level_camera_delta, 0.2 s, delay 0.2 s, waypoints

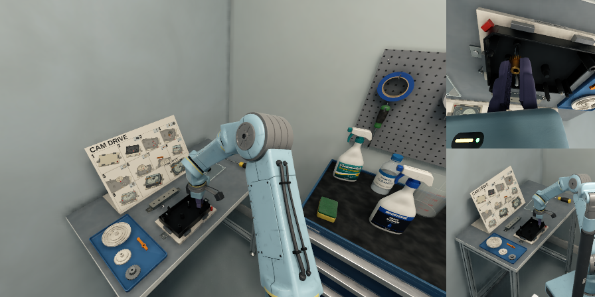R -93 607 557, 0 100 0, -27 0 -96, 12. Base. Camera 683, 0 53 85, 100 0 0

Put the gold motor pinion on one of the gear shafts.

R499505499500502500488 B500500500
